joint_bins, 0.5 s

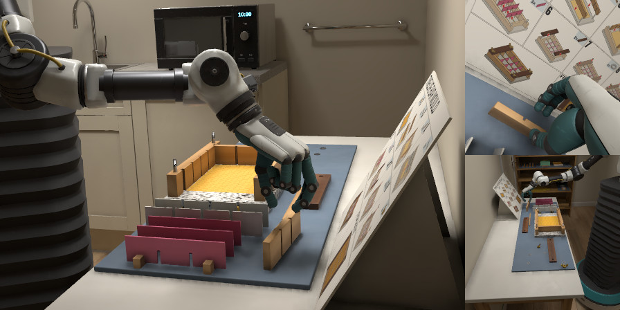R joints 8 44 75 25 -55 32, 452 -597 86, 0 0 -100, 81 -59 0, 25, tips 15 27 124, 24 67 125, 6 67 125, -10 40 66, -22 38 59. Torso joints 454. Base. Camera 165 -1451 387, 23 94 -24, 97 -24 -4

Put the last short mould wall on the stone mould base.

133 116 108 119 142 120 47 129 132 127 128 126 128 128 125 128 128 128 128 128 128 128 128 128 128 128
